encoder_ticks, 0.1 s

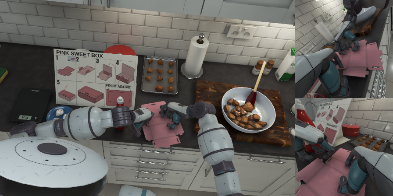R joints 52 47 -32 93 89 -68 -9, 683 -230 912, -29 36 -89, 78 62 0, 25, tips 24 27 134, 25 90 135, 8 54 93. L joints 66 23 -65 114 25 -79 44, 620 -124 928, 7 -4 -100, -86 50 -8, 24, tips 24 -27 133, 25 -89 135, 8 -54 93. Torso joints 507. Camera -104 -209 2121, 60 7 -79, 20 -98 7
2639,2588,1678,3109,3059,1275,1945,25,24,27,134,25,90,135,8,54,93,2794,2306,1313,3350,2331,1146,2549,24,24,-27,133,25,-89,135,8,-54,93,507

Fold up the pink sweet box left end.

2638,2586,1677,3105,3059,1275,1941,27,23,26,134,24,91,137,9,54,93,2785,2307,1308,3338,2330,1173,2534,25,24,-27,134,24,-90,135,8,-54,93,507
